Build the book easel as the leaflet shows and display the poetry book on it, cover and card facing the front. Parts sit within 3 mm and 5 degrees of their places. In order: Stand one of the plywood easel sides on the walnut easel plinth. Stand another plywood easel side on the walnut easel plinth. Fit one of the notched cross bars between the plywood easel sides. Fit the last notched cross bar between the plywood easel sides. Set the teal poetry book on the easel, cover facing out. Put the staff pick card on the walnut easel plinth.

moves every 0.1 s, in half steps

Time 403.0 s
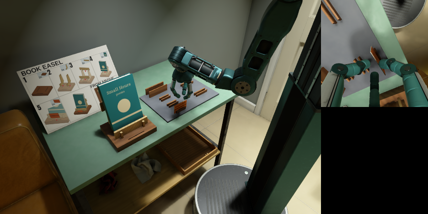C540 R520659461500600500461500408020t500481653i516509652m484509653e573616422

R500520500
R500530500
R502536499t500502500i498499500m501499500
R502534499t500504498i496498498m504497498
R500530500t500501500i499499500m501499500
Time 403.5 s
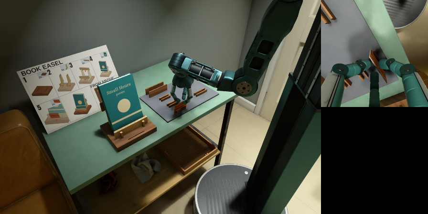C540 R521666461501600499461500408017t500483652i515509652m485508652e575616421

R500520500
R500512500
R500506500
hold
hold
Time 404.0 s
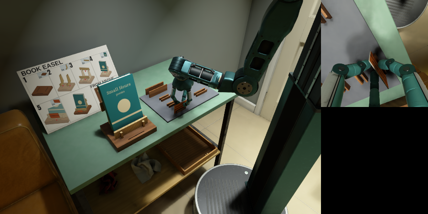C540 R520670461500600499461500408017t500483653i515509652m486508652e575616421

Rt500503500i498499500m502499500
Rt500506500i496498500m504498500
Ri496497500
Rt500506500i496497500m504497500
Rt500506500i495497500m504497500
Rt500506500i495497500m504497500
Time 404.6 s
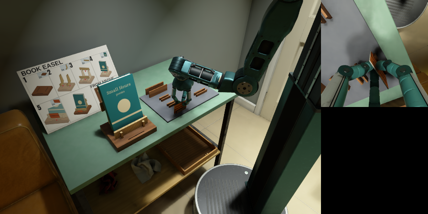C540 R521670461500600500461500408005t500490653i510506653m490506653e575616421

Rt500501500i499500500m505497500
Rt500503499i497498499m502499499
Rt500511494i487492492m511493493
Rt500519488i476486483m520488484
Rt500523484i471483476m527485478
